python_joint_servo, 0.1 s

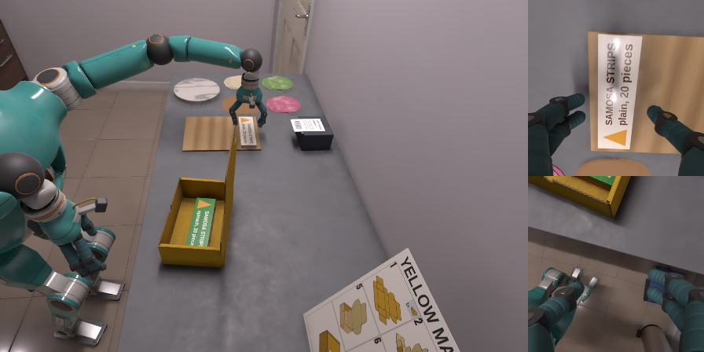R joints 136 96 -75 129 -66 88 -55, 412 -223 950, 14 12 -98, 51 -86 -3, 75, tips 0 -47 146, 12 46 147, -12 45 147. L joints 127 71 -97 52 -71 89 -161, 646 421 862, 0 0 -100, -98 -22 1, 74, tips 0 46 145, 12 -44 147, -12 -45 146. Torso joints 317. Base. Camera 758 -554 1537, -2 72 -69, 99 11 8
right.servo_j([2.368, 1.671, -1.306, 2.252, -1.148, 1.529, -0.960])
right.gripper.move(0.075)
right.move_thumb(0.000, -0.047, 0.146)
right.move_index(0.012, 0.046, 0.147)
right.move_middle(-0.012, 0.045, 0.147)
left.servo_j([2.211, 1.244, -1.686, 0.909, -1.243, 1.559, -2.806])
left.gripper.move(0.074)
left.move_thumb(0.000, 0.046, 0.145)
left.move_index(0.012, -0.044, 0.147)
left.move_middle(-0.012, -0.045, 0.146)
torso.move(0.317)
base.move(0.000, 0.000, 0.000)

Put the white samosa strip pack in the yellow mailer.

left.servo_j([2.177, 1.252, -1.683, 0.935, -1.245, 1.522, -2.797])
left.move_index(0.012, -0.045, 0.147)
left.move_middle(-0.012, -0.045, 0.147)
